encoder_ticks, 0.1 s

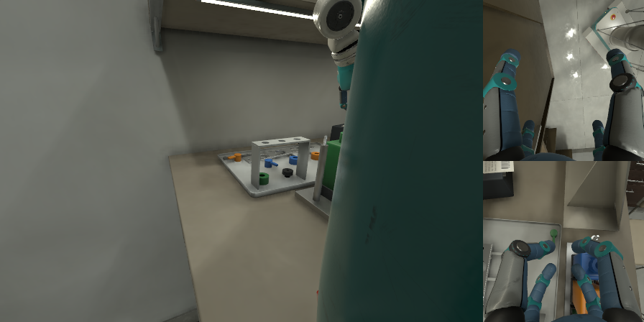R joints 46 140 -72 135 -97 88 93, 103 -629 182, -41 -52 -75, -31 85 -42, 34, tips 0 -23 123, 23 0 122, 0 24 122, -23 0 122. L joints 85 96 -58 114 -66 103 -48, 357 398 277, 0 0 -100, 0 -100 0, 126, tips 0 73 123, 73 0 123, 0 -73 123, -73 0 123. Torso joints 476. Base. Head -60 20. Camera 123 -80 219, 47 -81 -35, -86 -51 0
2570,3637,1232,3587,944,3044,3106,34,0,-23,123,23,0,122,0,24,122,-23,0,122,3011,3139,1386,3343,1295,3219,1497,126,0,73,123,73,0,123,0,-73,123,-73,0,123,476,0,0,2048,1370,2281

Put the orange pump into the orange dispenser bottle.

2573,3602,1167,3506,896,2896,2971,37,0,-25,123,25,0,123,0,25,123,-26,0,123,3011,3139,1386,3343,1295,3219,1498,126,0,73,123,73,0,123,0,-73,123,-73,0,123,476,0,0,2048,1371,2281
